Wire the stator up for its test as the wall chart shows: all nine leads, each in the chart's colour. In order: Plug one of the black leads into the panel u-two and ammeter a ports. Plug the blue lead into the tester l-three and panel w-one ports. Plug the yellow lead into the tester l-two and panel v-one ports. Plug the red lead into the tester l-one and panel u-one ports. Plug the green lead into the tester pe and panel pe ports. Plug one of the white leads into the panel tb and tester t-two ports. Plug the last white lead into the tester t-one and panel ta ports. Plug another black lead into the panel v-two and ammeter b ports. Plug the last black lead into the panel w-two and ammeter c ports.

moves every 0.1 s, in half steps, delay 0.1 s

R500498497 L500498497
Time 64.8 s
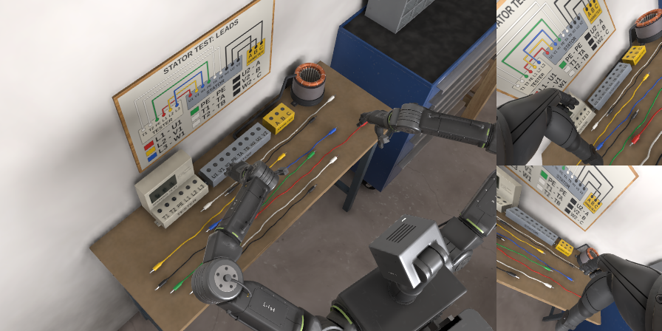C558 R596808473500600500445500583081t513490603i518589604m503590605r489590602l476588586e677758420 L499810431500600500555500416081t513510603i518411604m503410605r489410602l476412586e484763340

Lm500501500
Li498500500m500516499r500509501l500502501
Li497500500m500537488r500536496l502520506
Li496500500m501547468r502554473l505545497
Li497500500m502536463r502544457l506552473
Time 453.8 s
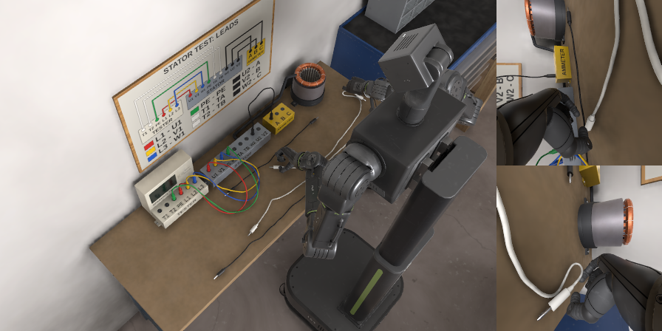C558 R609876575521578559405500532011t514523591i514556592m505537562r491534555l482533550e681818504 L528877488431572492511500401011t514477591i514444592m505464562r491466555l482467549e554836394

hold
hold
L499514496
L501526494
L499532493
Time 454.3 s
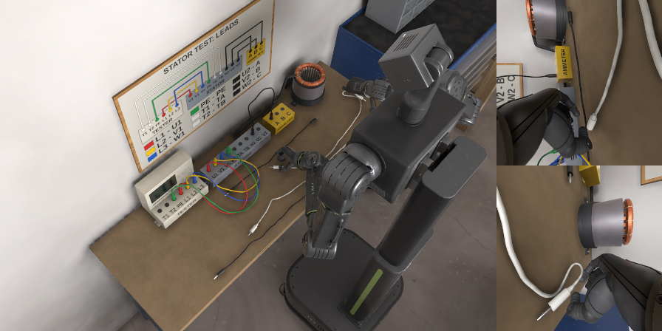C558 R609876575521578559405500532011t514523591i514556592m505537562r491534555l482533550e681818504 L528876488431572492511500401011t514477591i514444592m505464562r491466555l482467550e554836394

L501528494
L502518496
L500508497
hold
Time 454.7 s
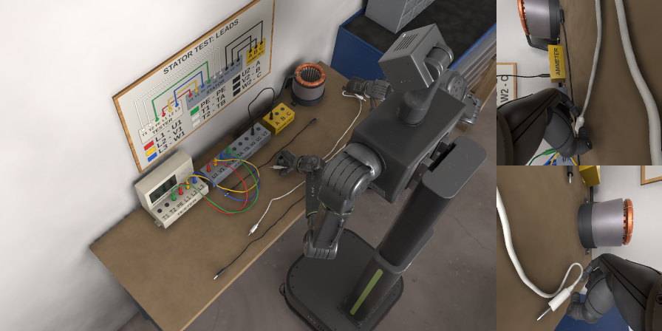C558 R609876575521578559405500532011t514523591i514556592m505537562r491534555l482533550e681818504 L528882487431572492511500401011t514477590i514444592m505464562r491466555l482467550e555836394

hold
L500498497t501495500i501505500
L500496497
L500494497i501506500
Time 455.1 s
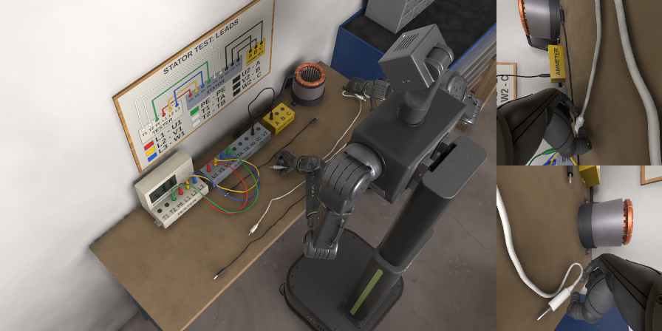C558 R609876575521578559405500532011t514523591i514556592m505537562r491534555l482533550e681818504 L528882487431572492511500401010t514477590i514444592m505464562r491466555l482467550e555836394

Lt500498500i501505500
L499488498i501505500
L499480498i500506500
L503470500t500498498i500505497
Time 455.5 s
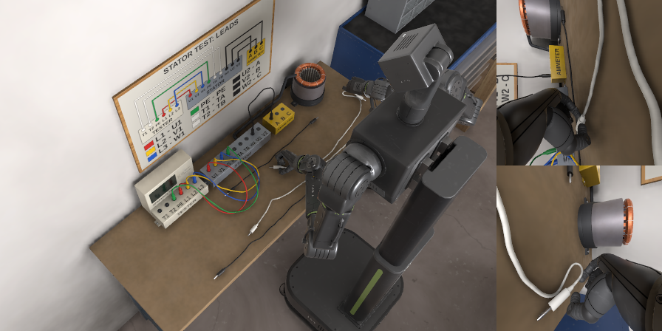C558 R609876575521578559405500532011t514523591i514556592m505537562r491534555l482533550e681818504 L528881487431572492511500401003t515473591i516450592m505464562r491466555l482467550e555836394

L505466504t501489494i502511492m500500498r500500498l501500499
L505474504t502482488i504516486m500500497l501500498
Lt503480487i504517486r500500498
L502496499t503477486i505520485m500500497r500500498l500500498
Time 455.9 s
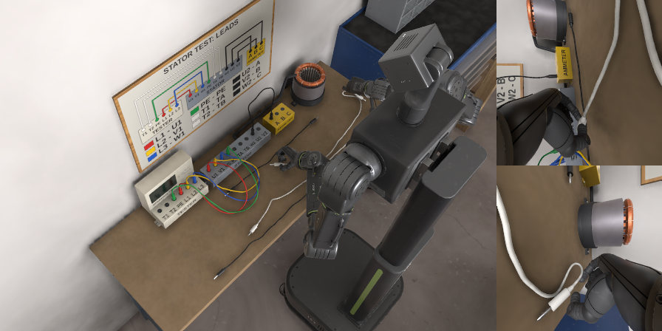C558 R609876575521578559405500532011t514523591i514556592m505537562r491534555l482533550e681818504 L529875488431572492511500401002t515473590i516453591m506464560r491466554l482467549e555836394

Lm500500497r500500498l500500498
Lr500500498
L500502497t503478485m500500497r500500498l501499498
L499510496
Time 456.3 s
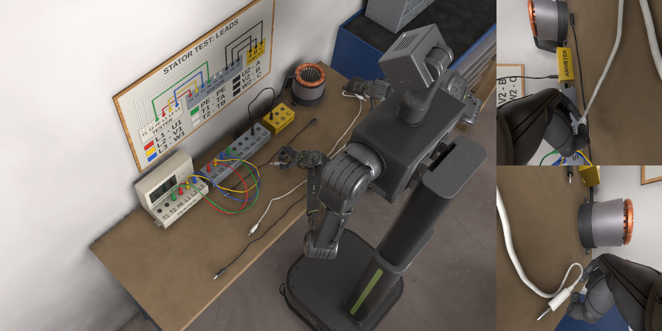C558 R609876575521578559405500532011t514523591i514556592m505537562r491534555l482533550e681818504 L529875488431572492511500401001t515472591i515453592m506464557r491466552l482467546e555836394

L496520495i505520483m500500497r500500498l500500498
L495528494
L496528495m500499498r500499498l500500498
L498520494
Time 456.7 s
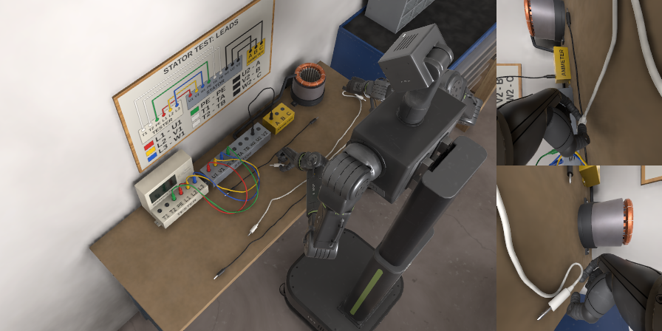C558 R609876575521578559405500532011t514523591i514556592m505537562r491534555l482533550e681818504 L529878488431572492511500401001t515472591i515453592m506464554r492466549l482466544e555836394

hold
L500502497
Lr500499499l500499500
hold
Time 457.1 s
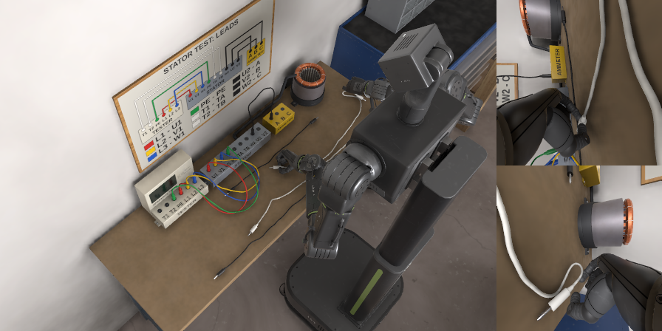C558 R609876575521578559405500532011t514523591i514556592m505537562r491534555l482533550e681818504 L529881488431572492511500401002t515472591i515453592m506463553r492465548l482466543e555836394

Lt503482489i504517488
L499500498t501493497i501507497
Lt500501500i500499500r500501501l500501500
Lt500502500
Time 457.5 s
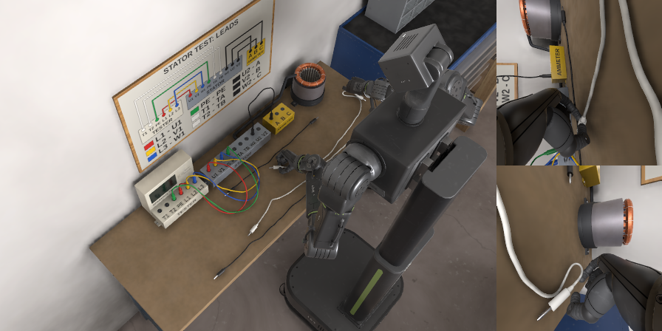C558 R609876575521578559405500532011t514523591i514556592m505537562r491534555l482533550e681818504 L529881488431572492511500401002t514472591i515453593m506463553r492464548l482465543e555836394

Lt500502500i500497500
Lt501503500i500497500
Lt500506500i499493500m500500502r500500501l501500501
Li499493499m500501505r500501502l501502502
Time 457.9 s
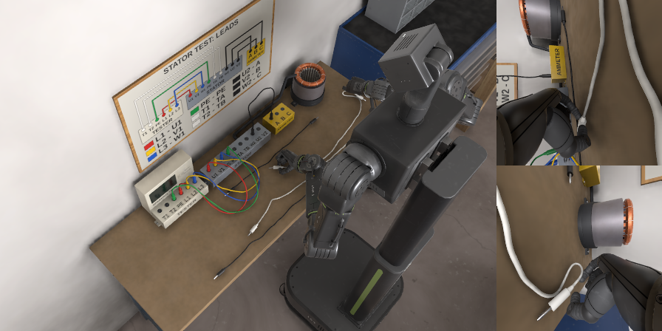C558 R609876575521578559405500532011t514523591i514556592m505537562r491534555l482533550e681818504 L528881488431572492511500401006t515475591i515450593m506463553r492465548l482466543e555836394

Lt499502500i499495499m500500505r500502503l501501504
Lm500500505r500501505
Lt500498500m500500505l500500503
hold
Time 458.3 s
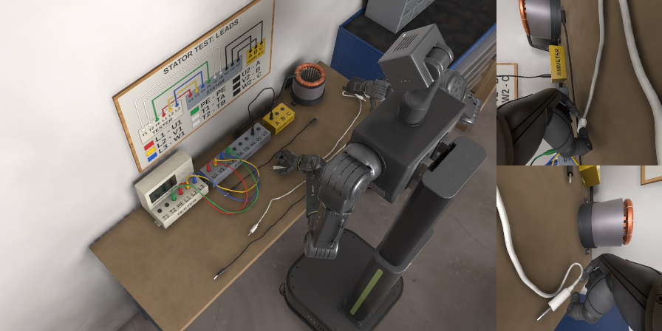C558 R609876575521578559405500532011t514523591i514556592m505537562r491534555l482533550e681818504 L528881488431572492511500401012t514478591i514444592m506463558r492467552l482467546e555836394

L499498498e491498502
L499490498r500500501l500500502
L499482498r500500501
L500476497m500500501
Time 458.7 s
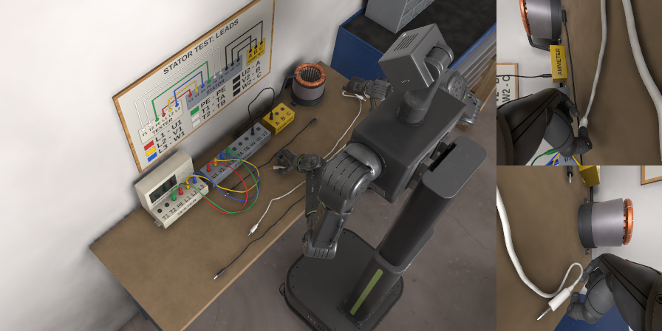C558 R609876575521578559405500532011t514523591i514556592m505537562r491534555l482533550e681818504 L528880488431572492511500401011t514477591i514444592m506463562r492467555l482468549e554836394

L500476497
L500482497
hold
hold
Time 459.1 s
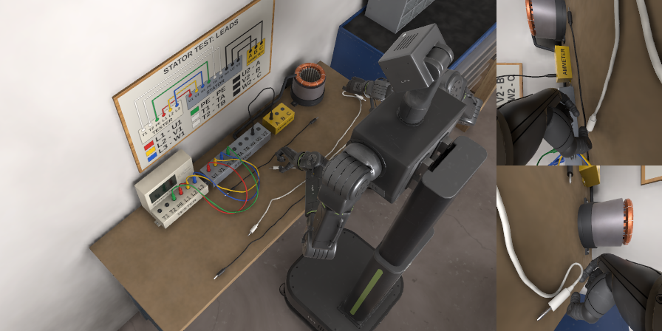C558 R609876575521578559405500532011t514523591i514556592m505537562r491534555l482533550e681818504 L528876488431572492511500401011t514477591i514444592m506463562r492467555l482467550e554836394

Li500501500
hold
L500502497
L501512494
L499526493
L499530493
